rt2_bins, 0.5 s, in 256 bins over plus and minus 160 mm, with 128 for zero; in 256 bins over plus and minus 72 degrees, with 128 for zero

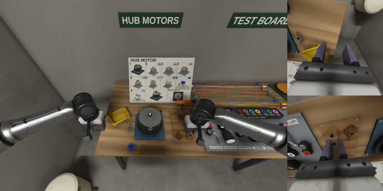R 519 -245 64, 0 0 -100, 1 100 0, 16. L 520 227 99, 0 0 -100, 1 100 0, 48. Base. Head 0 46. Camera 240 0 612, 70 0 -72, 0 -100 0

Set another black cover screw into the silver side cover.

0 123 122 106 128 128 128 213 128 128 128 128 128 128 124 128 128 128 128 128
